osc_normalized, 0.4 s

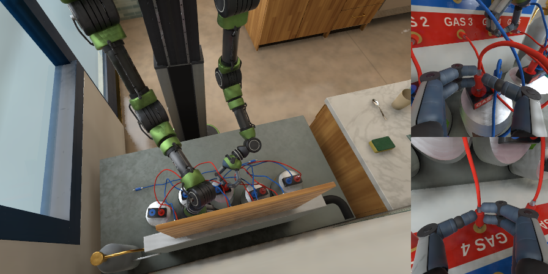R 649 22 248, 14 28 -95, -16 95 26, 6, tips 0 -12 126, 12 11 130, -12 12 131. L 529 138 220, 90 -41 -17, -42 -90 -6, 6, tips 0 11 126, 12 -11 130, -12 -13 130. Base. Camera 790 38 1250, -46 4 -89, 14 99 -3

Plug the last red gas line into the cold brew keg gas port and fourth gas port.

[-0.003, -0.001, 0.002, 0.000, 0.000, 0.000, 1.00, 0.000, 0.000, 0.000, 0.000, 0.000, 0.000, 0.000, 0.000, 0.000, -0.002, -0.001, -0.004, 0.000, 0.000, 0.000, 1.00, 0.000, 0.000, 0.000, 0.000, 0.000, 0.000, 0.000, 0.000, 0.000, 0.000, 0.000, 0.000]
